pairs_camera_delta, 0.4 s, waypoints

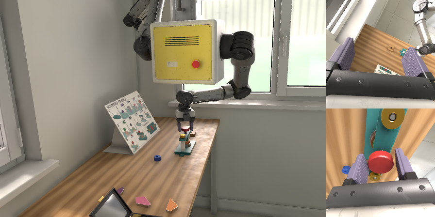R 120 109 1587, 4 97 25, 99 -7 11, 54. L -56 -466 1846, 84 51 15, 2 25 -97, 94. Base. Camera 620, -4 -97 -25

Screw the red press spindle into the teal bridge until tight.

R: position x=+0 y=-1 z=+1 rotation rx=-2.5 ry=-52.4 rz=-13.6 | L: position x=+0 y=+1 z=+0 | base forward=+0 left=+0 turn_left=+0.0
